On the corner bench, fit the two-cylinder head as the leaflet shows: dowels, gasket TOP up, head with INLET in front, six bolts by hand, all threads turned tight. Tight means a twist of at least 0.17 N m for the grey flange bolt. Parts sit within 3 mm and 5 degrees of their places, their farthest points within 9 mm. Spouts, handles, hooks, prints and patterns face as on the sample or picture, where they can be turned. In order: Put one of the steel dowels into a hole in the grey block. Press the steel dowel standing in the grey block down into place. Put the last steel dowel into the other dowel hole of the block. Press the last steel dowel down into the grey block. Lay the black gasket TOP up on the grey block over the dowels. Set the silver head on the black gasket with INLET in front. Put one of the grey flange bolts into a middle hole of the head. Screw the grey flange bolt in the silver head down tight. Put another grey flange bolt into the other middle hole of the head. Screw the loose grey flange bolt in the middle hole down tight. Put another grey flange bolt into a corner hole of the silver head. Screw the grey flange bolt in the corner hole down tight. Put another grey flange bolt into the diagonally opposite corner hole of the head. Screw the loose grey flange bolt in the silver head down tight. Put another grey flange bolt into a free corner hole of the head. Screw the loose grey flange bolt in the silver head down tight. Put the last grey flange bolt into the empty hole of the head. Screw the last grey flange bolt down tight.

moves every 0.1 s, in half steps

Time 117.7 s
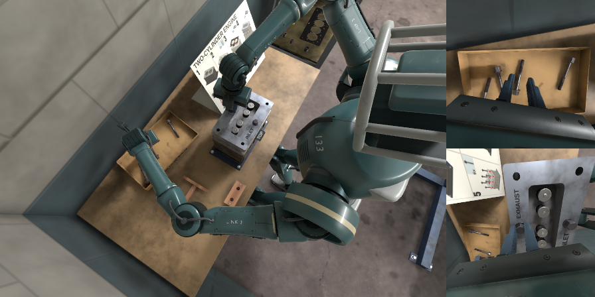C572 R505671341500600501593500464017e562592384 L419709317482596523581501559026e477654247

R500500500500462500500
R500500500500428500500
R500500500500398500500
R500502500500386500500
R500500500500384500500
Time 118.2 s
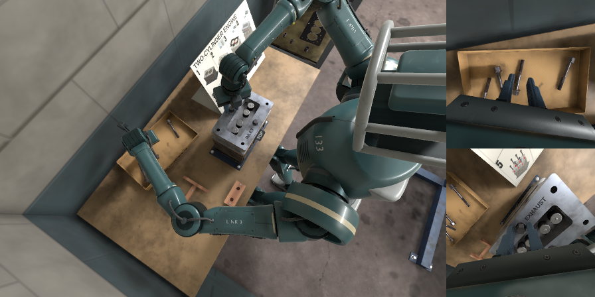C572 R505672341500600501589500545026e560599389 L419709317482596523581501559026e477654247

R502500499500384500500
R502500499500382500500e497522512
R500500500500382500500
R498500501500384500500
R500500500500384500500
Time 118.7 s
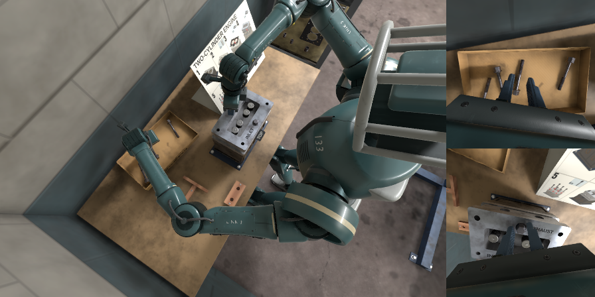C572 R505671341500600501498499600026e559606393 L419709317482596523581501559026e477654247

R500500500500384500500
R500500500500382500500e496520508
R500500500500382500500
R500502500500384500500
R500502500500384500500
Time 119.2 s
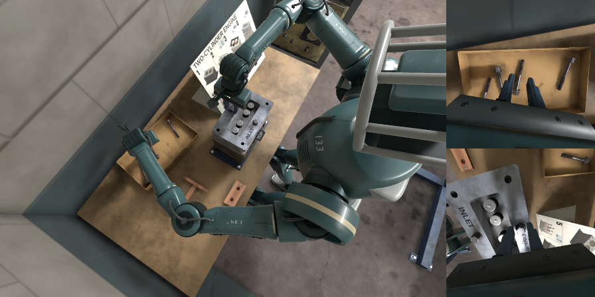C572 R505672341500600501409499542026e557613395 L419709317482596523581501559026e477654247

R500500500500382500500e498516504
R500500500500382500500
R500498500500384500500
R500500500500384500500
R500500500500382500500e497514502
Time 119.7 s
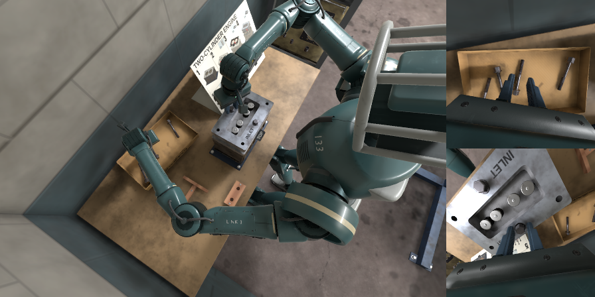C572 R505672341500600500423500437026e557618396 L419709317482596523581501559026e477654247

R500500500502382499500
R500500500500384500500
R500502500500384500500
R500500500500382500500e497510500
R500500500500390500500
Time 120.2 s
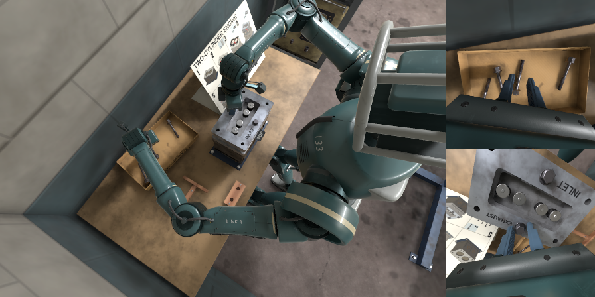C572 R505671341500600500523500403026e556622397 L419709317482596523581501559026e477654247

R500500500500432500500
hold
hold
hold
R500500500500516500474 L500514500
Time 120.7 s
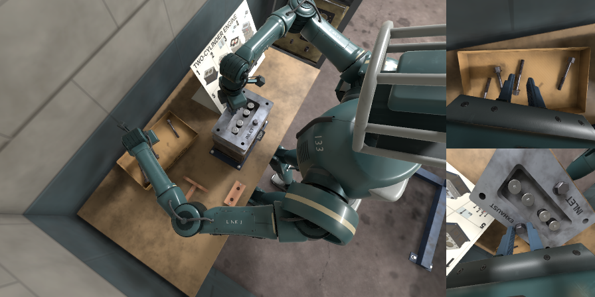C572 R505672341500600500541500409026e556623397 L419709317482596523581501559026e477654247

R500500500500536500500 L500528503502502499500
R500500500500570500500 L500534503
R502500499500600500500 L500532503500502500500
R502500499500614500500 L501532502500502500500
R500500497500618500500e502480496 L501532502
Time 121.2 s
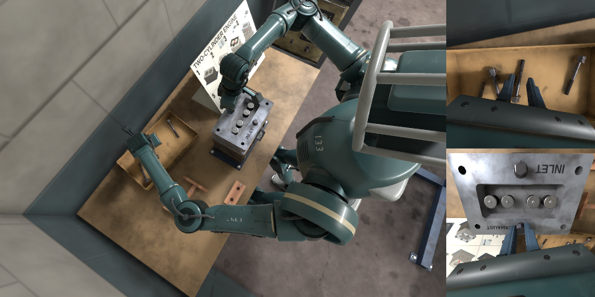C572 R505672341500600501459500409017e556621396 L419718318484596524582500557026e477657249

R500500497500616500500 L500528500
R500500497500616500500 L500524500
R500500497500616500500 L500516500
R500500497500616500500e505478496
R500500497500618500500
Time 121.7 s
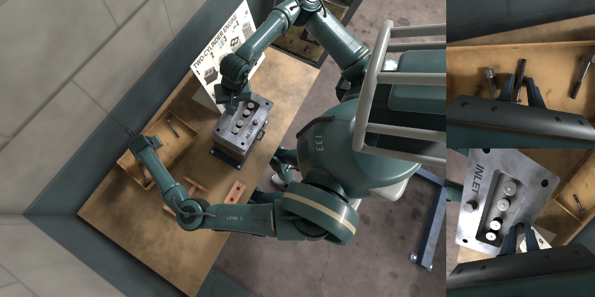C572 R505672341500600501400500497017e557616396 L419723318483596524582500557026e478660250

R500500497500618500500
R500500497500616500500
R500500497500616500500
R499500498498618501500e505476494
R499500498498618501500
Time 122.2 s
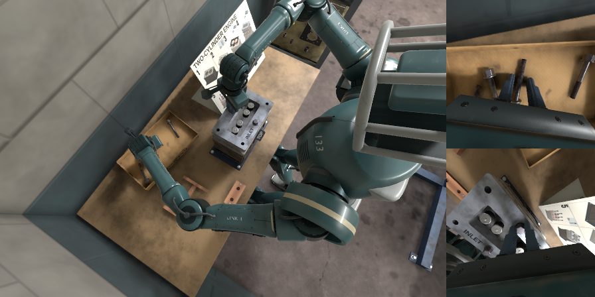C572 R505672341500600501454499589017e558610394 L419722318483596524582500557026e478660250

R499500498500616500500
R499500498500616500500
R499500498500618500500
R499500498500618500500e505470486
R499500498500616500500
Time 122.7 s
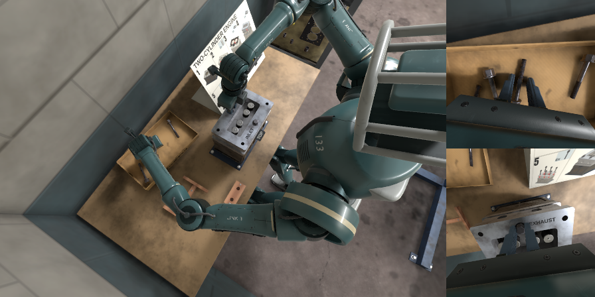C572 R505672341500600501559500580017e559604392 L419722318483596524582500557026e478659250

R499500498500616500500
R499500498500616500500
R499500498500616500500
R499500498500618500500
R499500498500608500500e507468475
